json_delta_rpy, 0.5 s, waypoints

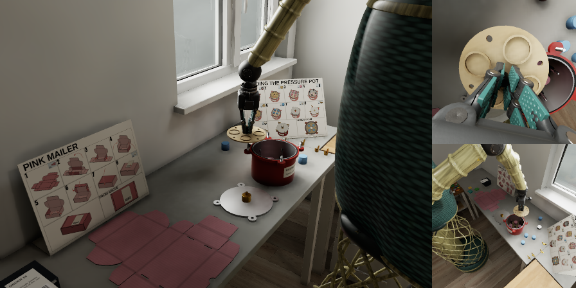R 764 -104 207, 2 0 -100, -53 -85 -1, 11. Base. Camera -343 757 810, 76 -49 -44, -54 -84 0

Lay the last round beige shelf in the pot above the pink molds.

{"arm": {"position": {"x": -78.0, "y": -70.0, "z": 2.1}, "rotation": {"roll": -0.5, "pitch": 0.1, "yaw": 10.8}, "grip": 0.06}}
